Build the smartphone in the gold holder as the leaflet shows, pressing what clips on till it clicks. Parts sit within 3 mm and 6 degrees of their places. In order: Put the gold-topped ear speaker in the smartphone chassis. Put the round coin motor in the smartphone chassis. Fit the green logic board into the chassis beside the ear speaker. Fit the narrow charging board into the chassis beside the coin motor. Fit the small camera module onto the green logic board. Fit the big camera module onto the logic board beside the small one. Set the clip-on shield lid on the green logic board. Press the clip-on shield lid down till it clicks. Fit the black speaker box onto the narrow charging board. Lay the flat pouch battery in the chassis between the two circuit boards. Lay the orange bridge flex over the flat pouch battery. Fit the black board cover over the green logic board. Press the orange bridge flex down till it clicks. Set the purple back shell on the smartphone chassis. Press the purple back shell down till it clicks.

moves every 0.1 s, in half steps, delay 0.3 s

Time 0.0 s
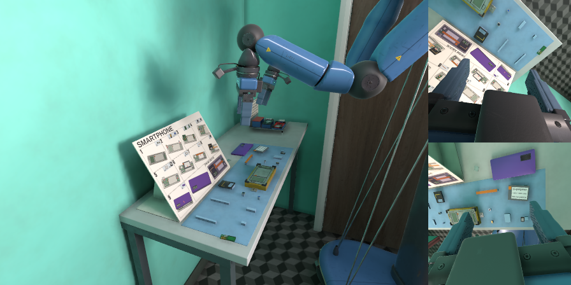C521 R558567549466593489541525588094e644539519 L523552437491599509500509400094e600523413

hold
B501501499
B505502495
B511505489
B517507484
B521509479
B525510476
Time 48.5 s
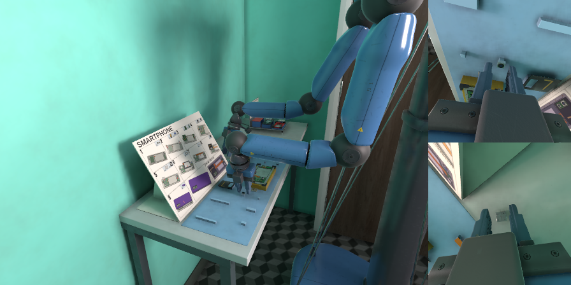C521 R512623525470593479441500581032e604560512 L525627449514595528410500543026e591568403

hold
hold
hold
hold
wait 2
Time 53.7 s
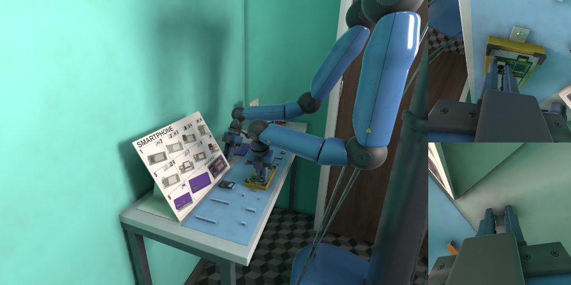C521 R512630525470593478441500581019e603559513 L545622465514595528410500544011e600568400

L500512500
L500514500
L500514500
hold
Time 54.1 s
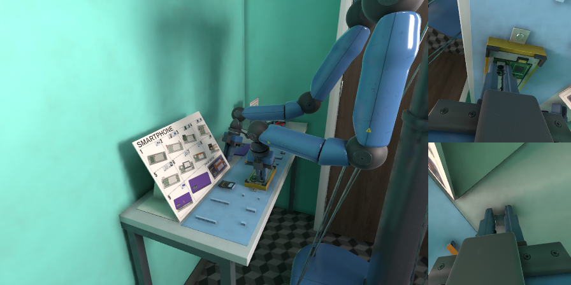C521 R512630525470593478441500581019e603559513 L545623465514595528410500544011e600568400

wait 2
L500506500
L500500500500500500510
L500500500500500500508
hold
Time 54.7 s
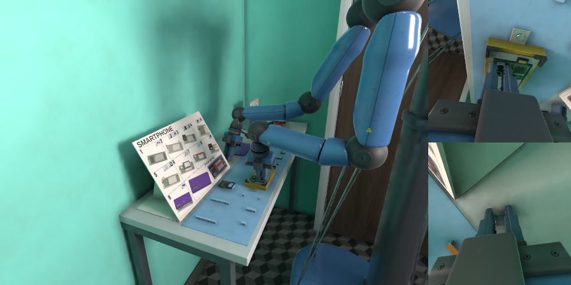C521 R512630525470593478441500581019e603559513 L545623465514595528410500544011e600568400

hold
hold
hold
R500498500 L498496501
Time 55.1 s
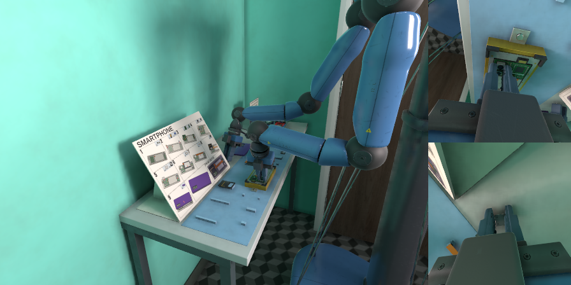C521 R512630525470593478441500581019e603560513 L545623465514595528410500544018e600568400

R500484500 L496484501
R499464496500502500500 L488472496500500500540
R508446480500512500500 L463474488500500500540
R515442458500522500500 L436480483502500499540
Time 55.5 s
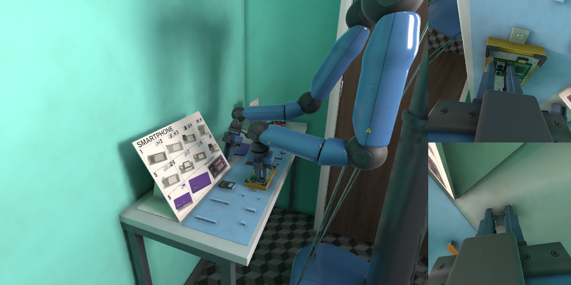C521 R512629525470593478441500581019e603560513 L545622465514595528410500544019e600568400

R524464436500534500500 L419490477502500499540
R531486417500546500500 L413496474500500500540
R535498409500550500500 L410500474500500500531
R535500409500550500500 L410500474
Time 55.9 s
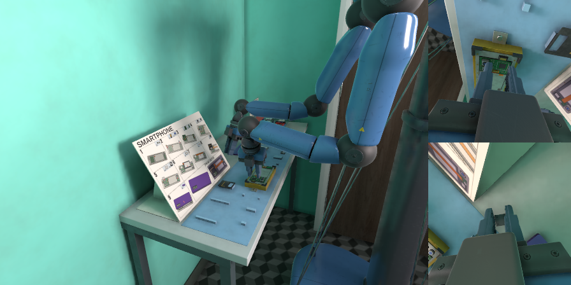C521 R514618519468593482451500587019e609562509 L534617462514595529410500544032e595568403

R535502409498550501500 L414500476500500500500
R535500409498550501500 L423498479
R535500409497550499500 L444498485
R535500409497550499500 L464500490501500502500
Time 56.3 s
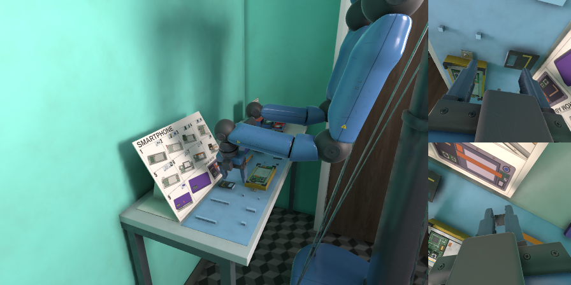C521 R522618499464593496487499599019e622566501 L514617456515594529410500545070e581566408

R535502412499548498500 L482500495
R531506421500544500500 L494500499500500500500
R522514447500532500500 L500500500
R512520471497518499500
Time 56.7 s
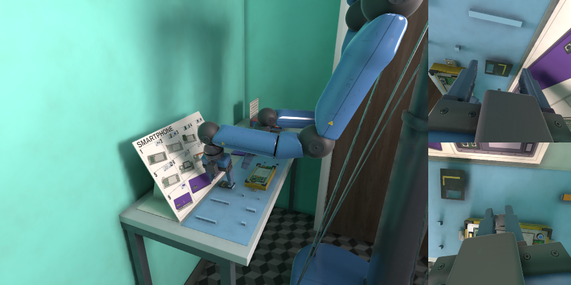C521 R530618479464593509525500597019e627567496 L503617453515594530411500545070e571563410

R504514488
R502504499
R501500502500500500500
hold
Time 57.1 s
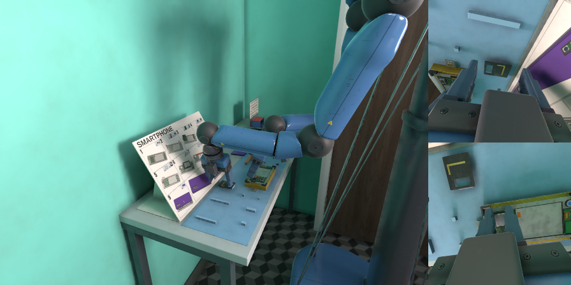C521 R534621468467593516544500590019e626567493 L503617453515594530411500545070e570563410

hold
R500502500
R500506500
R502508499
R502506499
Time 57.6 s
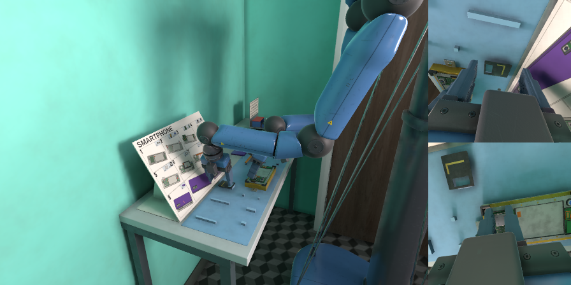C521 R534621469467593516544500590019e626567493 L503617453515594530411500545070e570563410

hold
hold
R500500500
L500498500
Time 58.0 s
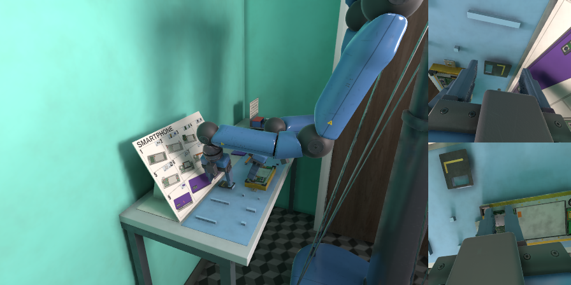C521 R534623468467593516544500590019e626567493 L503618453515594530411500545070e570563410

hold
R498498501
R498498501500500500510
R500500500500500500508
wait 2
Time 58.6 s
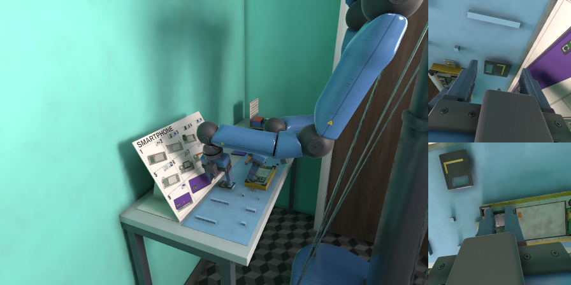C521 R534623469467593516544500590019e626567493 L503617453515594530411500545070e570563410

hold
hold
R498496501
R498492501500502500500
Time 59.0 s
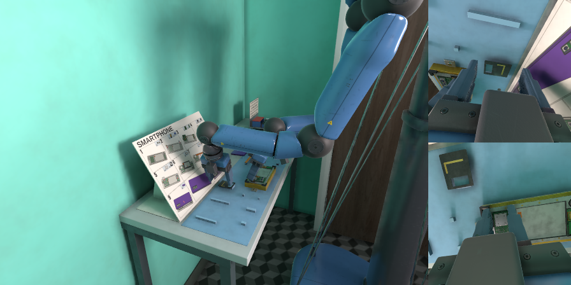C521 R534623468467593516544500590027e626567493 L503617453515594530411500545070e570563410

R498492501500502500480
hold
hold
hold
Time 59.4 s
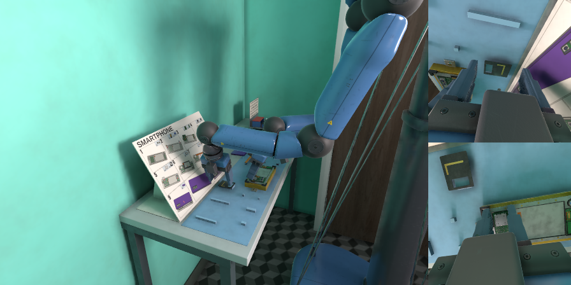C521 R534622469467593516545500589020e625567493 L503617453515594530411500545070e570563410

R500502500
R500506500
R500510500
R500512500
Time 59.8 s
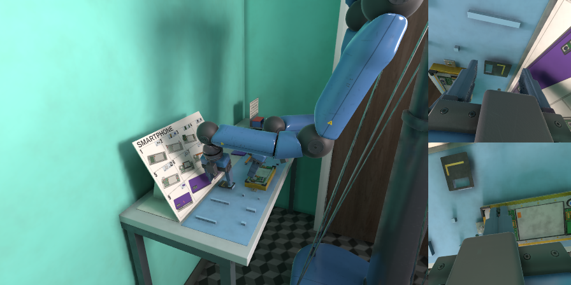C521 R534622469467593516545500589004e625567493 L503617453515594530411500545070e570563410

R500518500
R500524500
R501526502
hold
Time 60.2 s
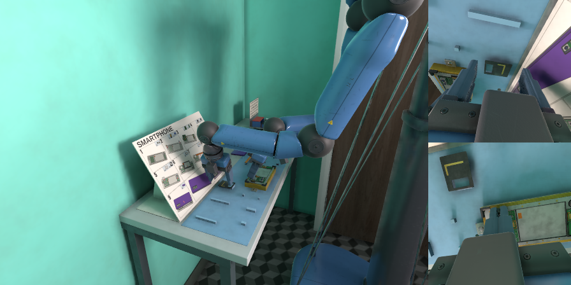C521 R533623469467593517545500589004e625567493 L503617453515594530411500545070e570563410

hold
R501512502
R501498502 L497502502
R506480508497504499500 L504506514
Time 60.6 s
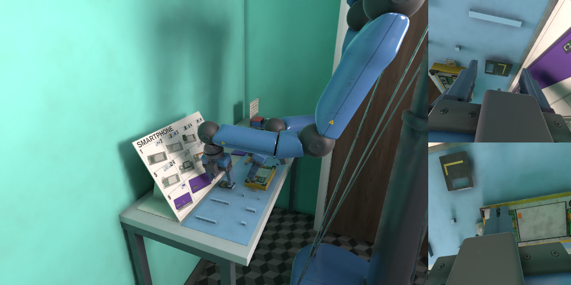C521 R534623469466593517545500589004e625567493 L504617453515594530411500545070e570563410

R512468518493512500530 L513510527
R535472544482528502500 L525514544
R554486570472544502500 L530518555
R563496583468552500500 L525518548
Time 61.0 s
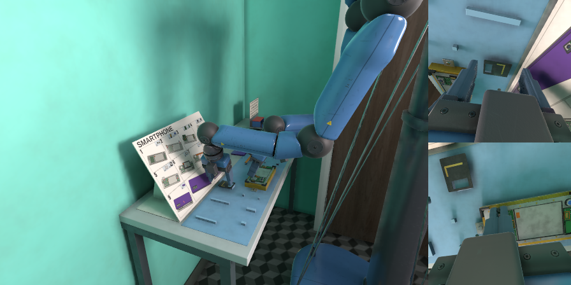C521 R534620470468593516547501588004e626567493 L504618455515594530411500545070e570563410

R565500586467556498500 L517512532
R562500586468558495500 L507506514
R562500586469558494500
R564502585471558493500
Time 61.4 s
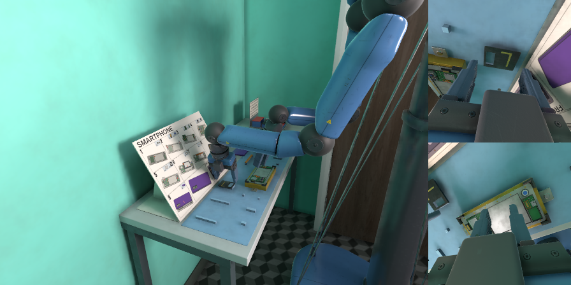C521 R546617485471596506573518565034e638568499 L509622466515594529411500545070e572563413

R565502586470558491500
R565500586471558488500
R564500587474556486500
R564502587474556483500
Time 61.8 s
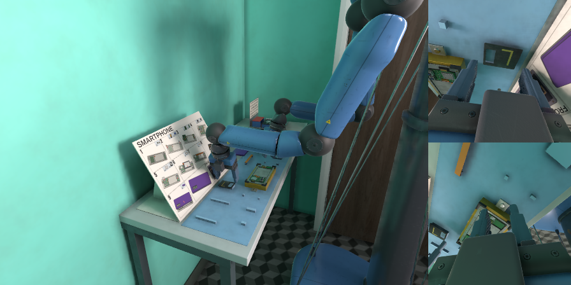C521 R560617504476597494595525521034e652568499 L510623467515594530411500545070e572563414

R562504586474556483500
R557512582476554482500 L500500500
R551524572481546482500
R532534544489528488500
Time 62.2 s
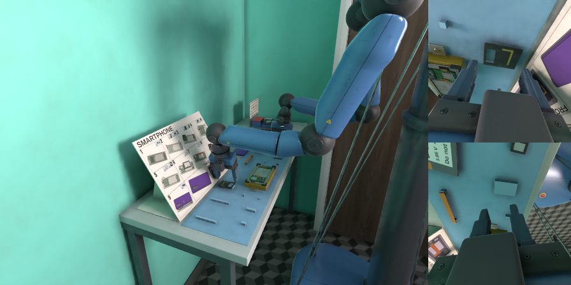C521 R574617523481596482596514474034e654567492 L510623467515594530411500545070e572563414

R512538518497510495500
R503526505501502497500
hold
hold
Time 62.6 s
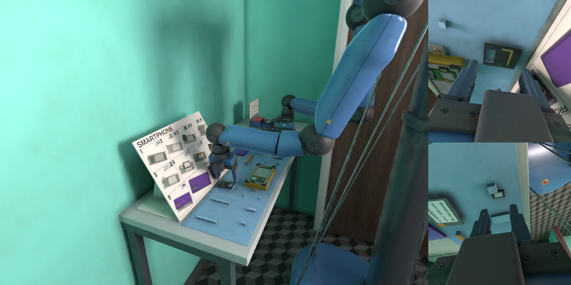C521 R583623536484595475585501447034e648568492 L510623467515594530411500545070e573563414

hold
hold
R502510499
R502520499500502500500
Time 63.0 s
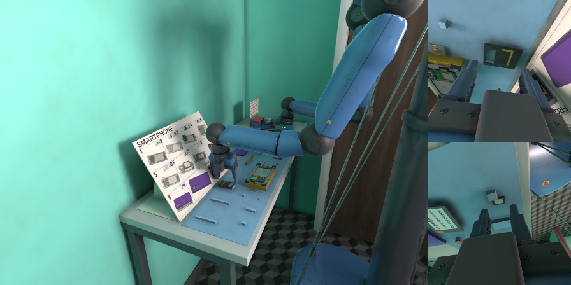C521 R583625536484596475585500447034e647568492 L510623467515594530411500545070e573563414

R502520499
R502512499
hold
R500502500
R500500500500500500478
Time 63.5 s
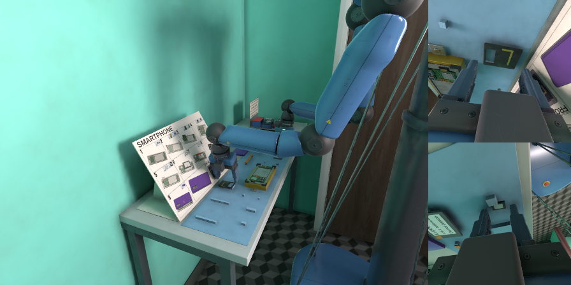C521 R584628536484596475584500446034e648568492 L510623467515594530411500545070e573563414

hold
hold
hold
hold
hold
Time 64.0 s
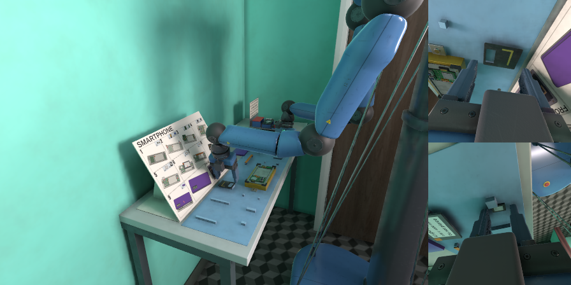C521 R584629536484596475584500446034e648568492 L510623467515594530411500545070e573563414

hold
hold
R500482500
R497462495
R485450474500498500500
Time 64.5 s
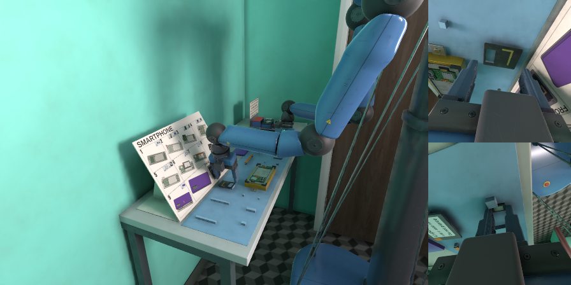C521 R584629536484596475584500446021e648568492 L510623467515594530411500545070e573563414

R472448451500496500500
R460466430500496500500
R452488414497494499500
R447500408498494501500
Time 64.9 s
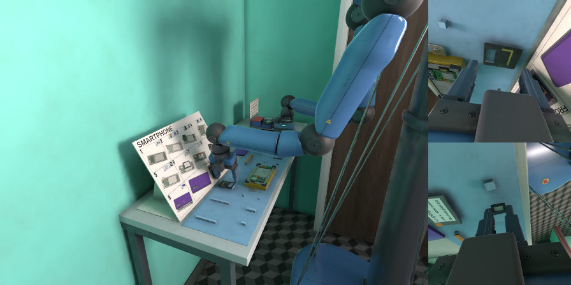C521 R581621532484596476585500447021e649568492 L510623467515594530411500545070e573563414

R446502409498494501500
R446500409498494501500
R446500409498496501500
R448502412498496501500
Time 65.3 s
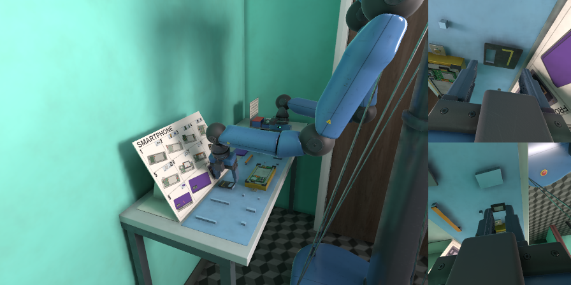C521 R571618513486596475587500451021e652568494 L510623467515594530411500545070e573563414

R454504420498494501500
R466512443
R480518470
R489514488
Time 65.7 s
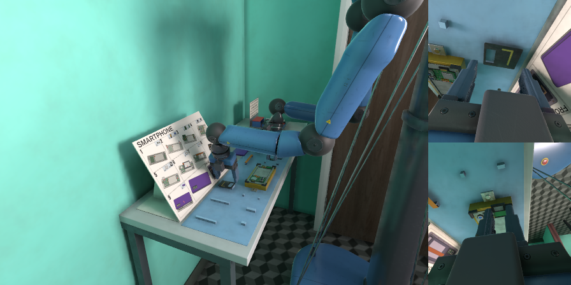C521 R560618494487596475589500454021e647568499 L510623467515594530411500545070e572563414

hold
hold
hold
hold
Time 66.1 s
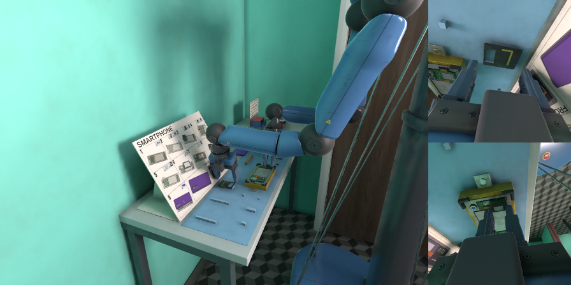C521 R556621487487596474589500455021e643568500 L510623467515594530411500545070e573563414

R500502500
R502506499
R502508499
R500508500
R500508500
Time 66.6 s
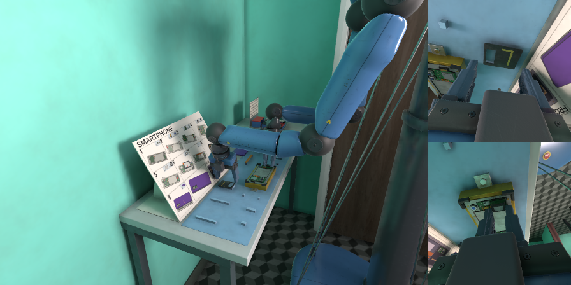C521 R556621488487596474589500455021e643568500 L510623467515594530411500545070e573563414

R500508500
R500514500
R500516500
R500516500
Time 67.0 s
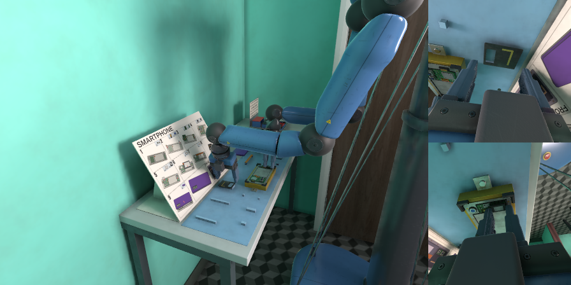C521 R556623487487596474589500455021e643568500 L510623467515594530411500545070e573563414

hold
hold
R500508500
R500500500500500500510
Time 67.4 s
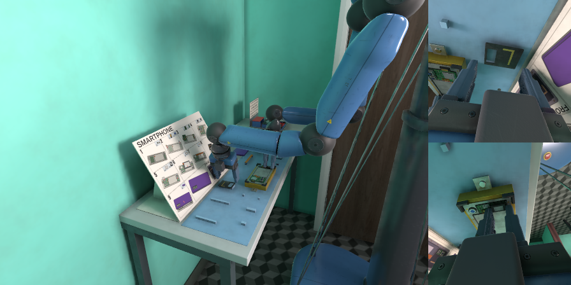C521 R556623487486596474589500455021e643568500 L510622467515594530411500545070e573563414

R500500500500500500508
hold
hold
hold
hold
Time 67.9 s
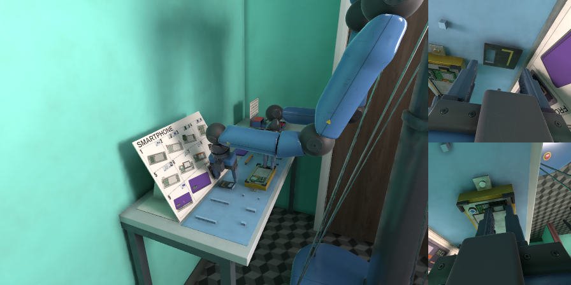C521 R556623487487596474589500455021e643568500 L510623467515594530411500545070e572564414

R501496502
R500482507
R501470519500502500540
R502472549500504500540
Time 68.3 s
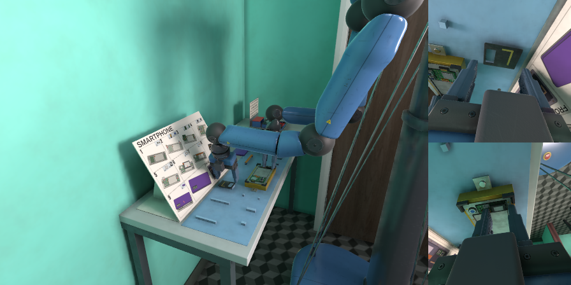C521 R556623487487596474589500455029e643568500 L510623467515594530411500545070e572563414

R503484583498506501540
R502494600498508501540
R504500606500510500540
R502500607500510500529
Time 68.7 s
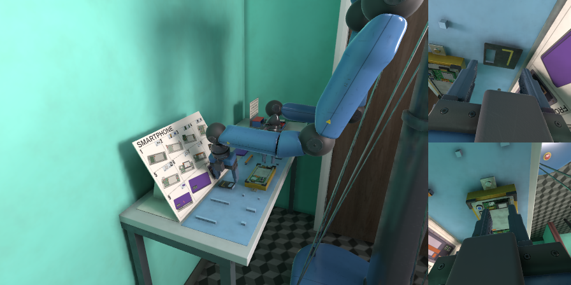C521 R556618493486596474589500454029e643568500 L510623467515594530411500545070e573563414

R501500605500508500500
R503500604500508500500
R502500607500510500500
R502506603500508500500
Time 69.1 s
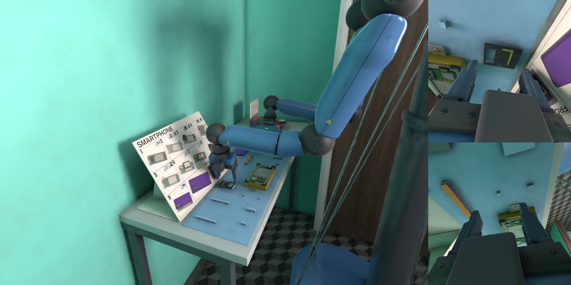C521 R556617516483595474585500448069e639568500 L510623467515594530411500545070e573563414

R502512593500508500500
R501522559
R500528529500502500500
R501520509
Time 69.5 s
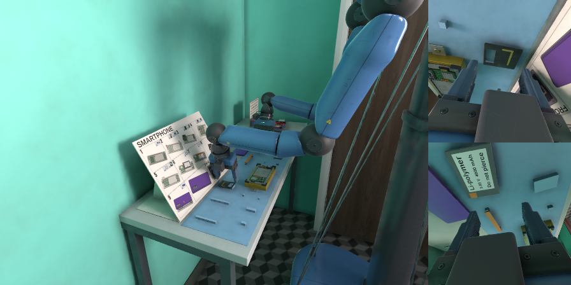C521 R557618539481595474582500442070e631568507 L510623467515594530411500545070e573563414

hold
hold
hold
hold
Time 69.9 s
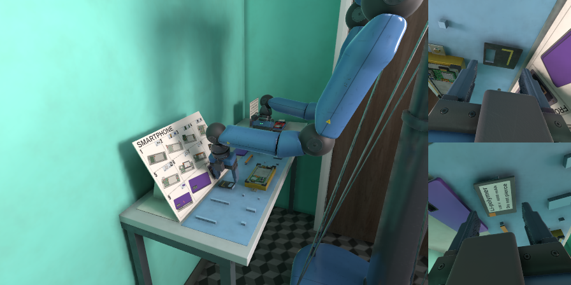C521 R557623548481594473580499440070e628567510 L510623467515594530411500545070e573563414

R499512498
R501522497
R502518499
R500510500
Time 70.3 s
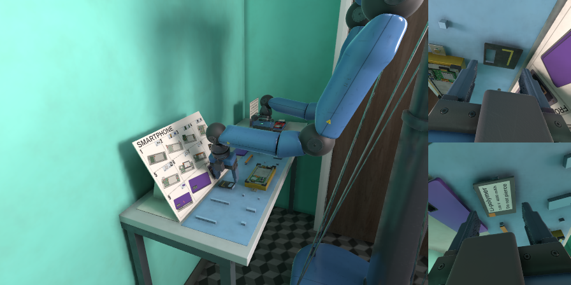C521 R557623547481595474580500440070e629567510 L510623467515594530411500545070e573563414

R500504500
R500502500
R500500500500500500484
hold
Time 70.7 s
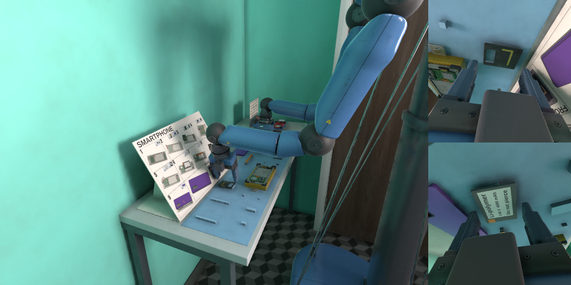C521 R557626547481595474580500440070e629567510 L510623467515594530411500545070e573563414

hold
hold
hold
hold
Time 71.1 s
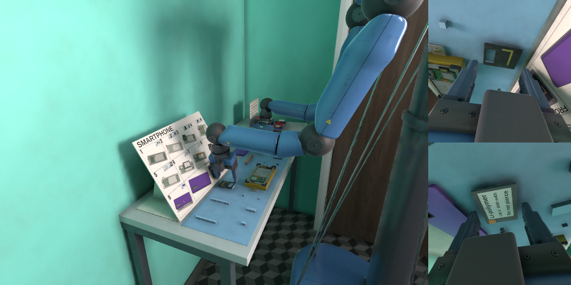C521 R557627547481595474580500440070e629567510 L510623467515594530411500545070e573563414

hold
R500500500500500500496
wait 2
R501482497
R499462491
R493458461500498500500
R490464427500494500500
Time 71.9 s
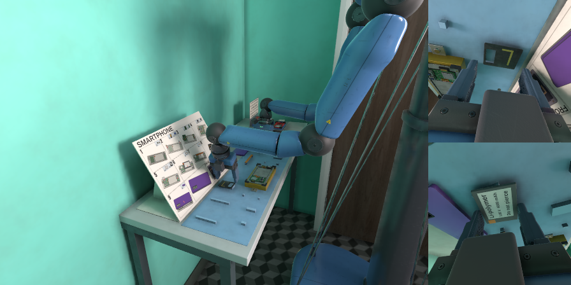C521 R557626547481595474580500440057e628567510 L510623467515594530411500545070e573563414

R488478407500492500500
R484492397500492500500
R483500396498492501500
R483500396498492501500
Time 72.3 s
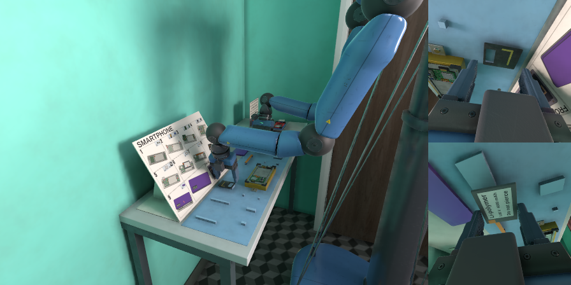C521 R555618536482595474582500443057e631568507 L510623467515594530411500545070e572563414

R483500396498492501500
R482500394498492501500
R483500393497492499500
R483500393497494499500
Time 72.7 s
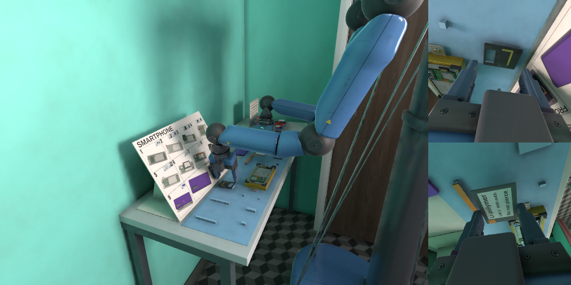C521 R552618513483595473585500448057e636568502 L510623467515594530411500545070e572563414

R482502399498494501500
R485504409498492501500
R489514437
R492522467
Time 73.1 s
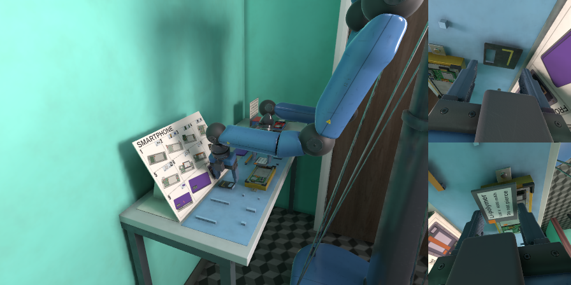C521 R548618490485595472588500452057e637568500 L510623467515594530411500545070e572563414

R497518488
hold
hold
hold
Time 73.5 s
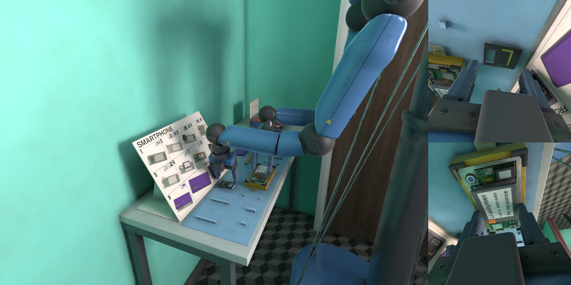C521 R546622478486595471589499455057e634568499 L510623467515594530411500545070e573563414

hold
R500502500500498500500
R500504500
R500506500
R500506500
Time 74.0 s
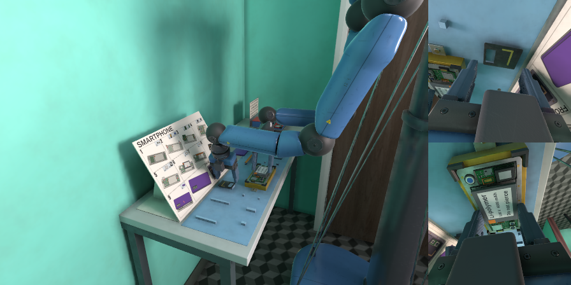C521 R546622478486594471589499455057e634568499 L510623467515594530411500545070e573563414

hold
hold
R500500500500500500510
R500500500500500500508
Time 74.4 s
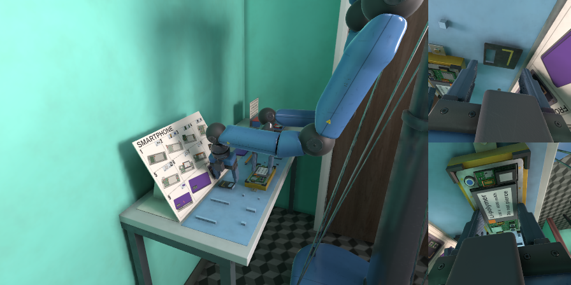C521 R546623478486594470590499456057e634568499 L510623467515594530411500545070e573563414

hold
hold
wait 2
R500498500
R501484504
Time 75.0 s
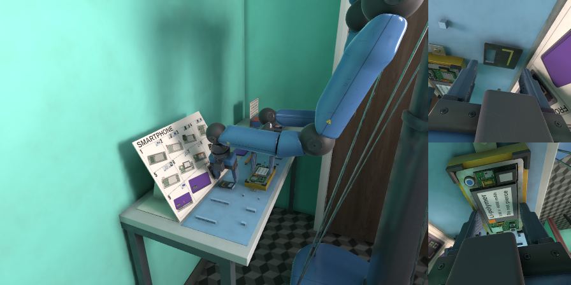C521 R546623478486594470590500456067e634568499 L510623467515594530411500545070e573563414

R499470513
R492472542
R485480571500500500460
R483490589500500500460
